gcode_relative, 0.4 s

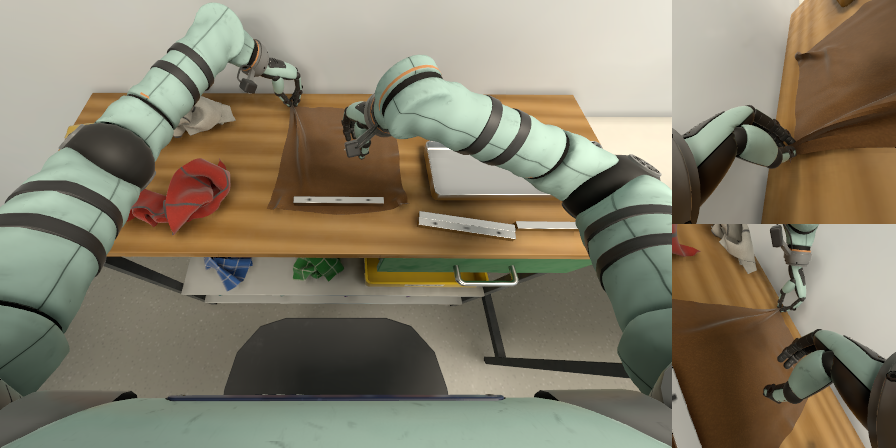R 505 -40 922, 3 1 -100, 91 40 3, 36, tips 12 15 105, 18 64 105, 3 63 105. L 683 107 871, 1 -2 -100, -53 85 -2, 0, tips 13 -36 103, 18 -47 105, 3 -46 104. Base. Head 0 55. Camera 147 0 1313, 43 0 -90, 0 -100 0

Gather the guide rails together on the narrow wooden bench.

T1 G91 G1 X-39.2 Y15.6 Z-10.1 A0.1 B0.6 C-10.4 S36.0
